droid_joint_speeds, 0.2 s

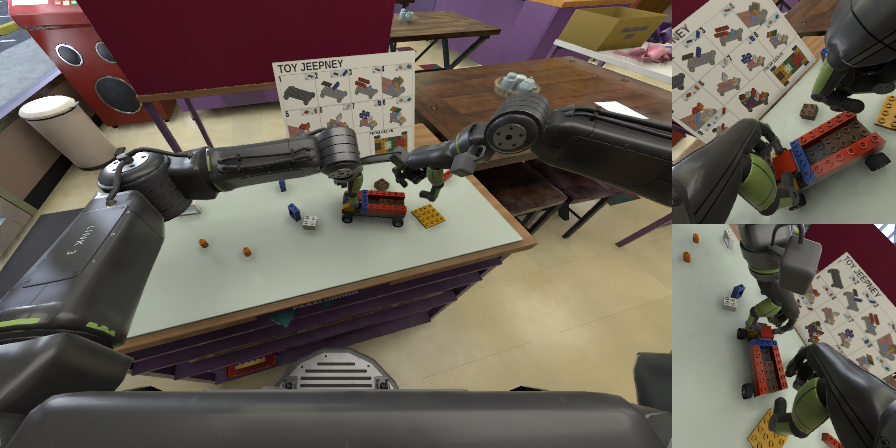R joints 102 59 -97 113 90 -54 10, 472 -178 112, 0 -1 -100, 70 71 -1, 19, tips 17 23 107, 17 70 108, 6 44 74, -10 40 66, -22 40 59. L joints 84 15 -84 98 51 -81 81, 505 -51 65, -4 -12 -99, -100 9 3, 16, tips 17 -25 107, 18 -67 108, 6 -45 62, -10 -42 56, -22 -41 51. Torso joints 272. Base. Head 0 52. Camera 97 -2 474, 61 0 -79, 0 -100 0

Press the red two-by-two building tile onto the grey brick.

[0.00, 0.00, 0.00, 0.00, 0.00, 0.00, 0.00, 0.80, 0.000, 0.000, 0.000, 0.000, 0.000, 0.000, 0.000, 0.000, 0.000, 0.000, 0.000, 0.000, 0.000, 0.000, 0.000, -0.02, 0.00, -0.01, -0.01, -0.02, 0.01, 0.00, 0.99, 0.000, 0.000, 0.000, 0.000, 0.000, 0.000, 0.000, 0.000, 0.000, 0.000, 0.000, 0.000, 0.000, 0.000, 0.000, 0.000, 0.000, 0.000, 0.00, 0.00, 0.00]
